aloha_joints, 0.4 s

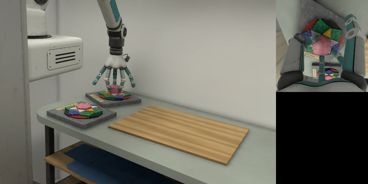R joints -7 64 68 0 48 159, 718 83 70, 0 0 -100, -88 -47 0, 54, tips 0 -34 146, 90 -29 145, 21 28 146, -21 28 146, -96 -31 142. Torso joints 842. Base. Camera -445 -509 416, 89 36 -27, 39 -92 7
[-0.124, 1.123, 1.186, 0.000, 0.831, 2.779, 0.34, 0.000, -0.034, 0.146, 0.090, -0.029, 0.145, 0.021, 0.028, 0.146, -0.021, 0.028, 0.146, -0.096, -0.031, 0.142, 0.842, 0.000, 0.000, 0.000]

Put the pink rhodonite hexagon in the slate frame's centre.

[-0.122, 1.121, 1.189, 0.000, 0.827, 2.777, 0.25, 0.000, -0.019, 0.139, 0.090, -0.029, 0.145, 0.011, 0.017, 0.141, -0.011, 0.017, 0.141, -0.096, -0.031, 0.143, 0.842, 0.000, 0.000, 0.000]
